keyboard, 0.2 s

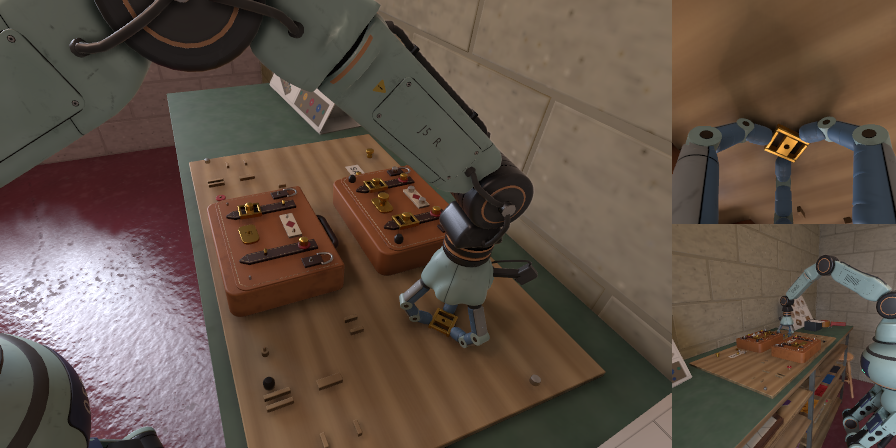R 177 492 374, 0 100 1, -54 1 -84, 33, tips 0 -23 132, 24 13 132, -22 12 132. Base. Camera 503, 2 63 78, 100 -3 0

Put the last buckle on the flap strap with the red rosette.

> r4 x15
